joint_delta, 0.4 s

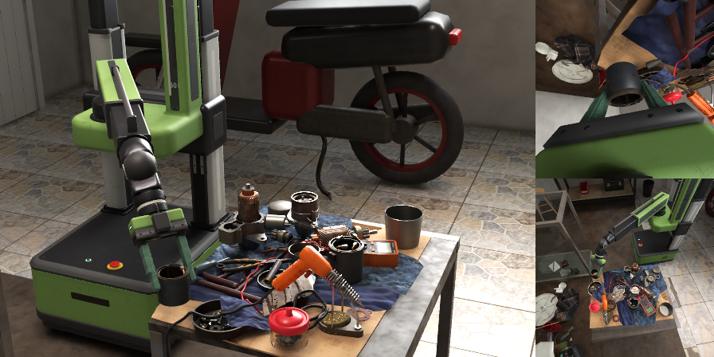R joints -38 221 10 -50 -16, 743 586 622, 42 51 -75, -77 64 0, 66. Torso joints 314. Camera 1964 1340 1435, -85 -37 -38, -40 92 -2

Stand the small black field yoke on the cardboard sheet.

R500496505510497490 T469
